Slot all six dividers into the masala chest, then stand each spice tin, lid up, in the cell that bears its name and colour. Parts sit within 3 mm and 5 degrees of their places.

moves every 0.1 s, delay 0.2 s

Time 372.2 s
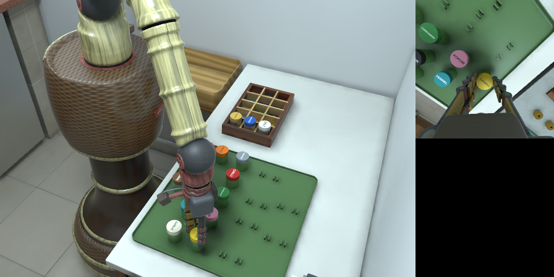C542 R489723408500600500536500407039e455574468

R510459523
R517470535
R522484544501500500500
R523496549
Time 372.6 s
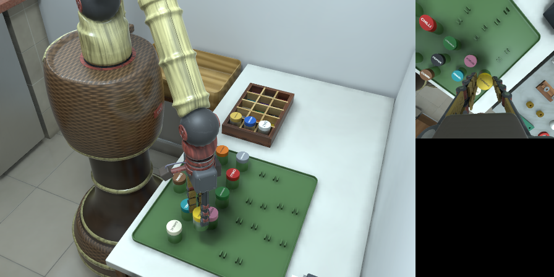C542 R492706414500600499536499407039e453562476

R524499550
R524499550
R524498550
R523498550
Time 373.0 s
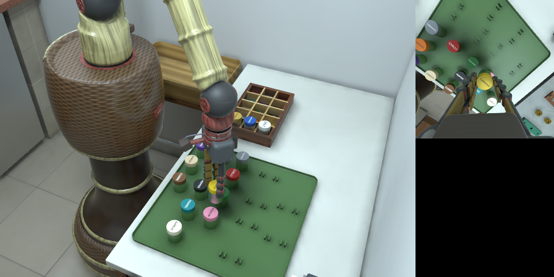C542 R502704435500600499536500407039e458556487

R523498550
R524498549
R524498549
R524499550
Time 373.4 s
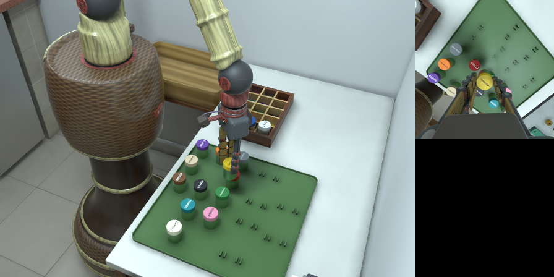C542 R512704456500600499536499407039e463552499

R524499550
R524499550
R524498550
R524498549
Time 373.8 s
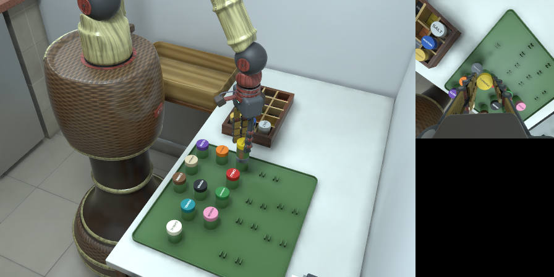C542 R522704478499600499536499407039e469550510

R523498549
R523499549
R524499549
R524498549
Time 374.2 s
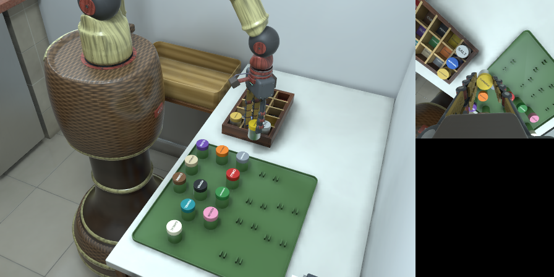C542 R532704499499600499536499407039e474550521

R524498549
R523500545
R520504540
R514506530
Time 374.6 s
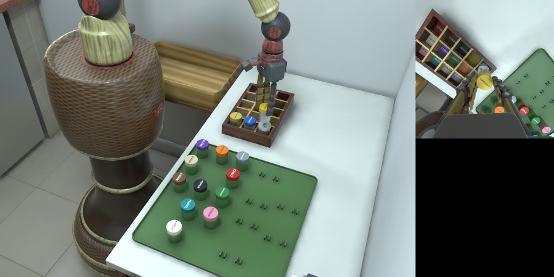C542 R542704521499600499536499407039e479551533

R507508516
R503506506
hold
R499499499
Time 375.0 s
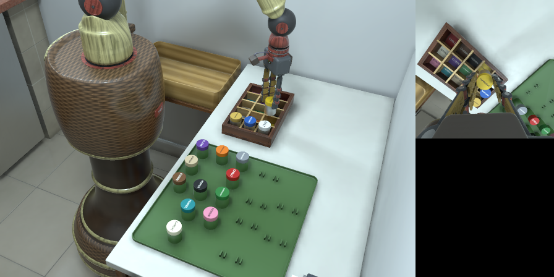C542 R548708532499600499536500407039e484554539

hold
hold
R499505499
R499513499
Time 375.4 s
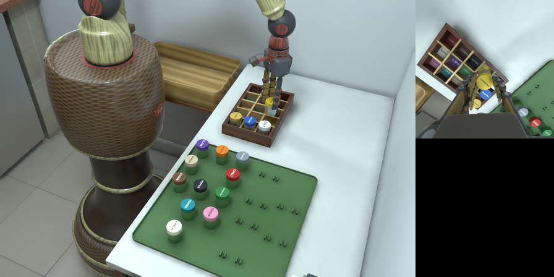C542 R548708532500600500536500407039e485555539

R499519499
R499521499
R499522500
R499519500
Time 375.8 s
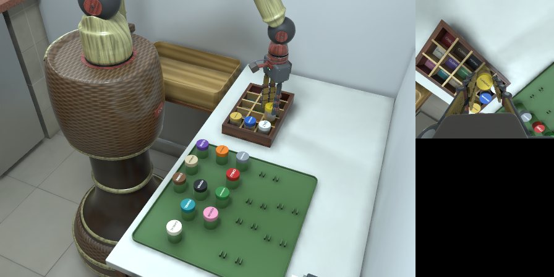C542 R548715531499600500536500407039e488558539

R498513500
R498507499
R498503499
R499502499500500500516
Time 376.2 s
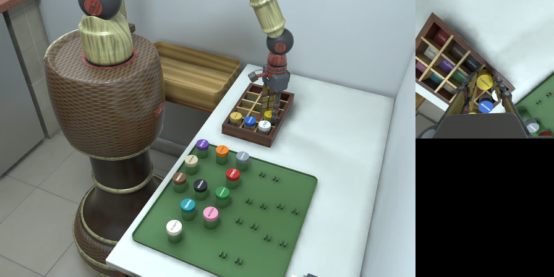C542 R548723532500600500536500407039e492564538

hold
hold
hold
hold
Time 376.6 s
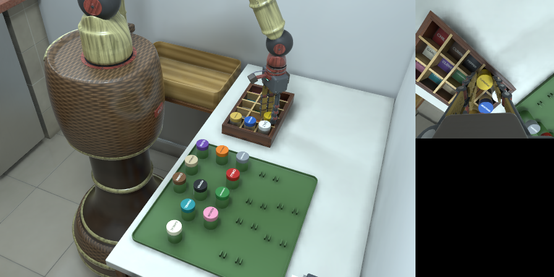C542 R548724531499600500536500407039e493565538

hold
hold
hold
R499498500
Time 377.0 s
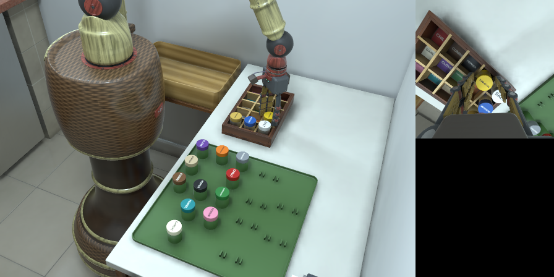C542 R548724531499600500536500407055e493565538

hold
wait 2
R499491500
R498483499
R494476495
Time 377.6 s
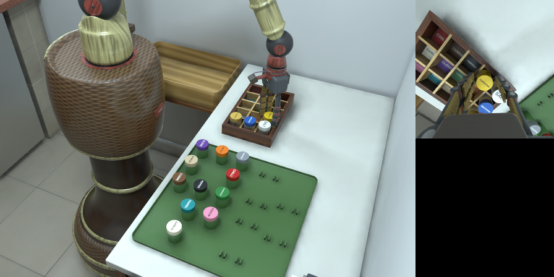C542 R548724531499600500536500407055e493565538

R487475489
R477482479
R468492469
R463498464
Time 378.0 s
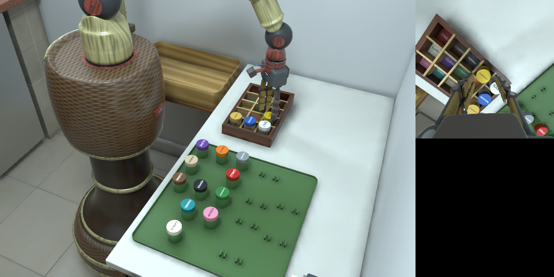C542 R546716529500600500536500407055e487559537

R462499464500500500500
R462499465
R463499465
R462499465
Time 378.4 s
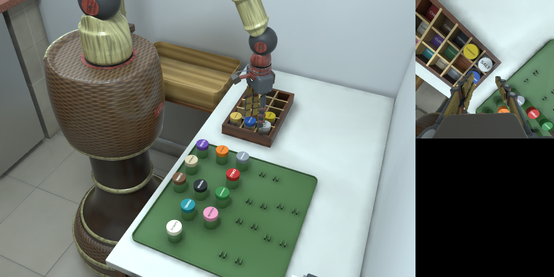C542 R531714515500600500536500407055e480554529

R462500465
R465502466
R468505470
R477509479
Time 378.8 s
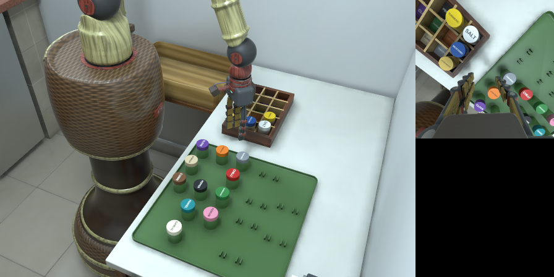C542 R516714500500600501536500407055e472551519

R487511489
R495507496
hold
hold
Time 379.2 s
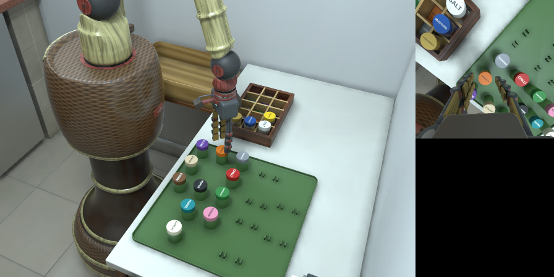C542 R506718490500600501536501407055e469553512

R499498501
hold
hold
R499508500
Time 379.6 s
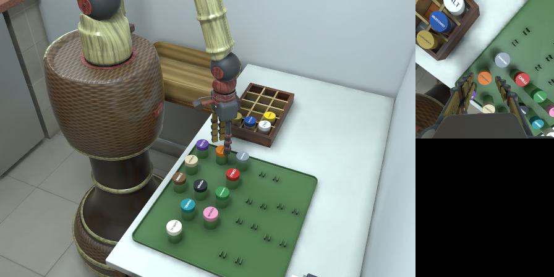C542 R506719490500600500536500407055e469553512

R499516500500500500481
R499516500
R500511500
R498505501
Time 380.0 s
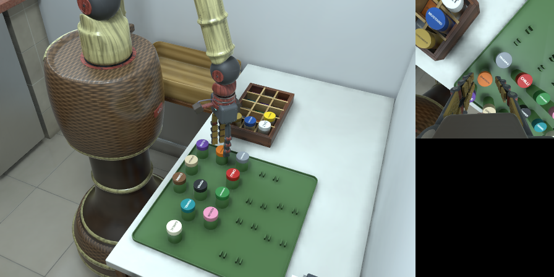C542 R506723490500600500536500407055e471556511

hold
hold
hold
hold
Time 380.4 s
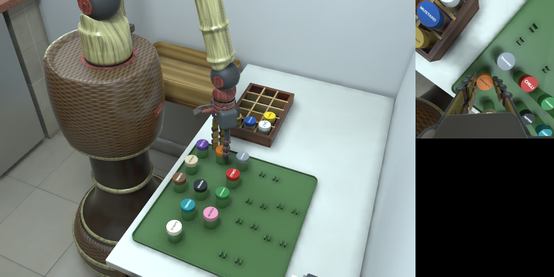C542 R506726490500600500536500407040e473559510

R500491500500500500496
R500481500
R500467501
R501458504
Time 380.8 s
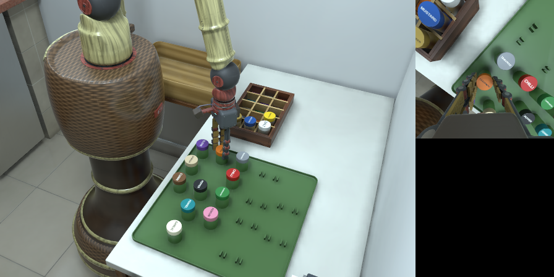C542 R506725490500600500536500407039e472558510

R508457515
R517465528
R525479539
R530492545
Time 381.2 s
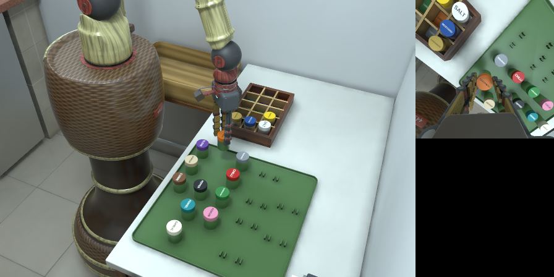C542 R507709492500600500536500407039e465547517

R531499547
R531499547
R529498547
R528499546
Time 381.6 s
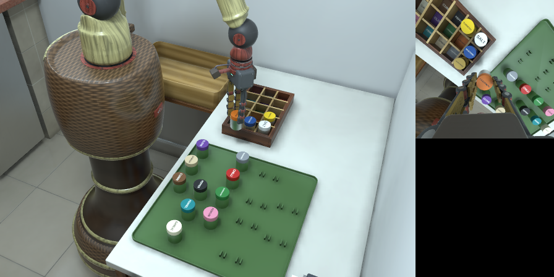C542 R519704511499600499536499407039e468545529

R526502542
R523505536
R514508523
R506508511
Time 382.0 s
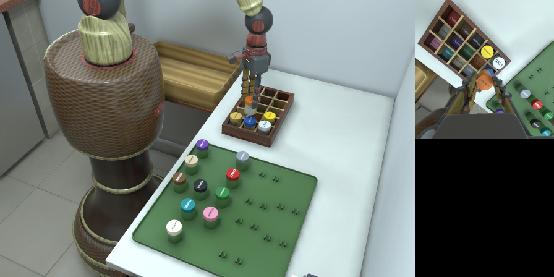C542 R531705530499600499536499407039e475547539

R502505503
hold
Re508498498
R498498500
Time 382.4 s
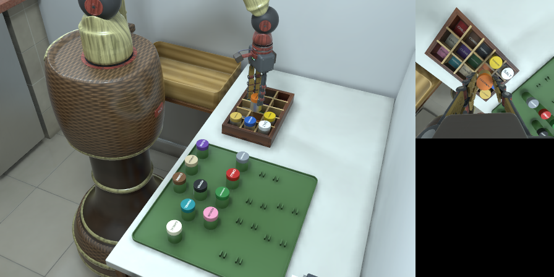C542 R536708537499600500536500407039e479550542

hold
R499499500
R499505499
R499512499
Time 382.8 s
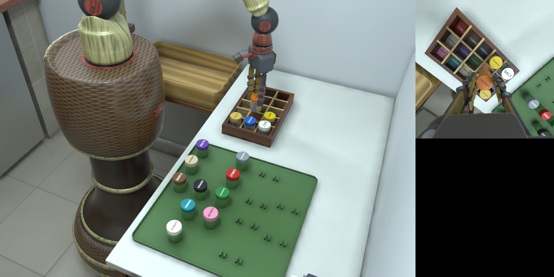C542 R536708537500600500536500407039e480550542

R499519499
R499522500
R499522500
R499519500
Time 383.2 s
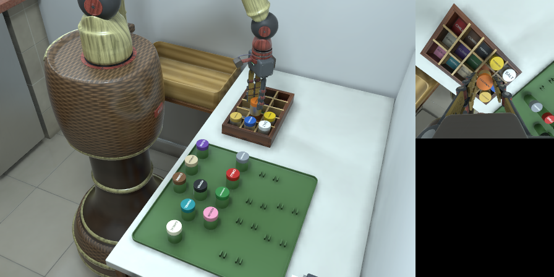C542 R536714537499600500536500407039e483554542

R498513499
R498507499
R498503499
R499502500500500499516
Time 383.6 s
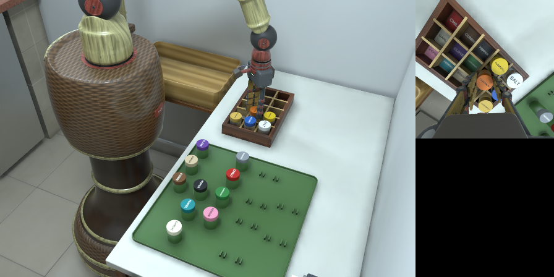C542 R536723537499600500536500407039e488560541

hold
hold
hold
hold
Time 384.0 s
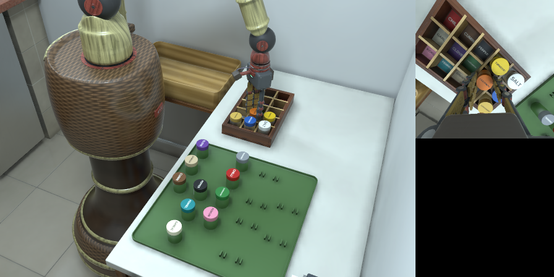C542 R536724537500600500536500407039e488561541

hold
hold
hold
R499491499
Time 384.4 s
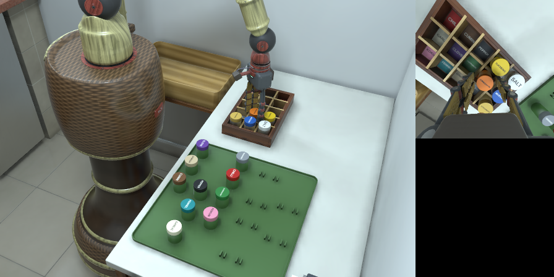C542 R536724537500600500536500407055e489561541

R498482498
R496475489
R493474478
R489482463
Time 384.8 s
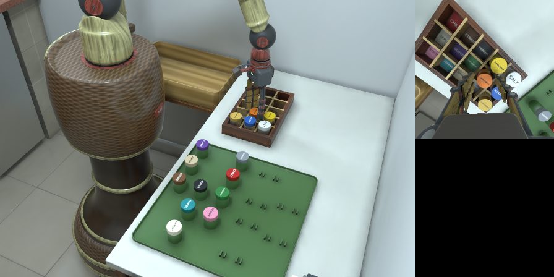C542 R535720536500600500536500407055e487558541

R486493451
R485499446
R484499445
R484498446
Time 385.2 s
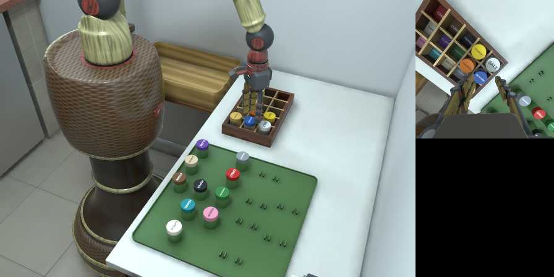C542 R531714519501600500536500407055e481553533

R484499446
R485501447
R486504452
R490509466
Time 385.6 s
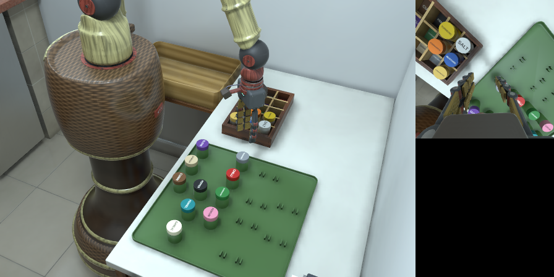C542 R525714496501600501536501407055e477554519

R495512481
R498508493
hold
hold
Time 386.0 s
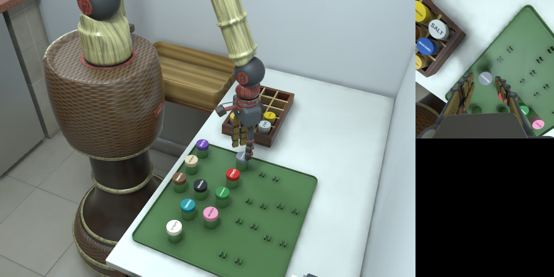C542 R522719483500600501536501407055e476558509

hold
R499507500
R499516499500500500481
R498517500
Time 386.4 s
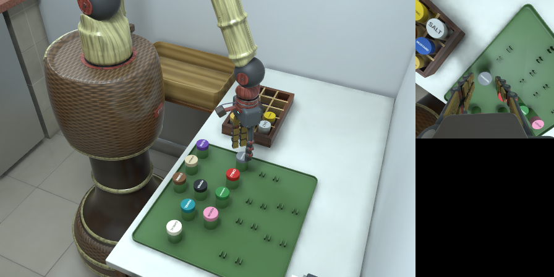C542 R522719483500600500536500407055e476558509

R499511500
R499504501
R498500501
Re507502498
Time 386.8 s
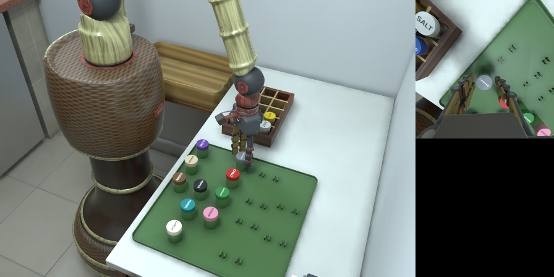C542 R522726482500600500536500407051e479563507

hold
hold
R500499500500500500496
R500498500
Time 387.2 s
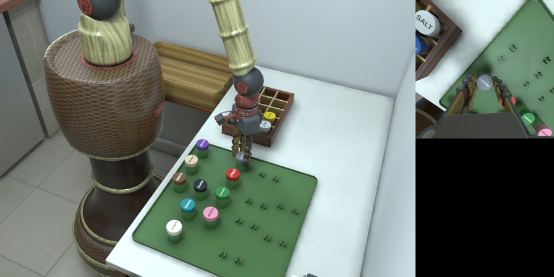C542 R522726483500600500536500407039e480563507

R499492500
R499483501
R499471501
R499462503
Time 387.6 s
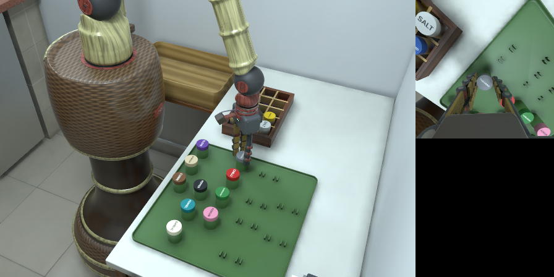C542 R522724482500600500536500407039e480562507

R500459512
R500462524
R501474538
R502488548
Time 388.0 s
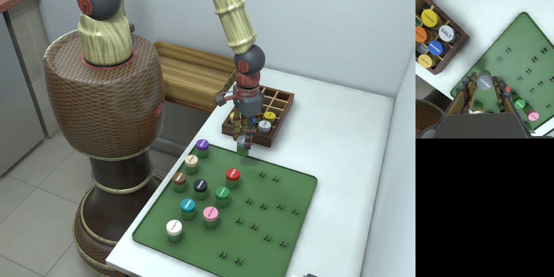C542 R522709486501600500536500407039e473552513

R502497552
R503498551
R502499551
R501499551
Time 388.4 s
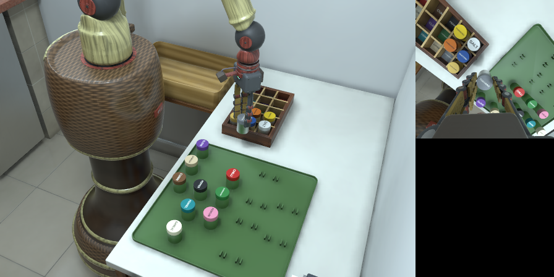C542 R523704506500600499536499407039e470546525

R500500552
R501500551
R501503544
R501506536
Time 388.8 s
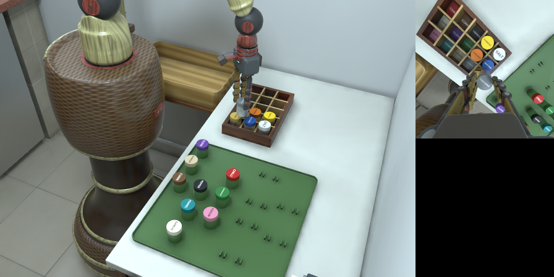C542 R523704529500600499536499407039e471544537

R500508522
R500507510
R499504503
hold
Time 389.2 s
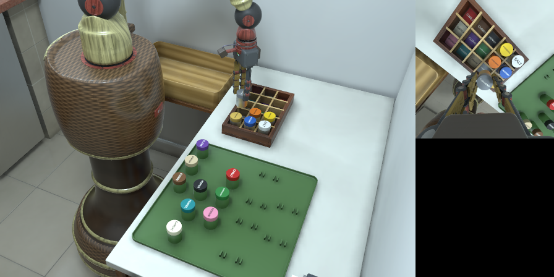C542 R524707542500600499536499407039e473545545

hold
hold
R499505499
R500513499
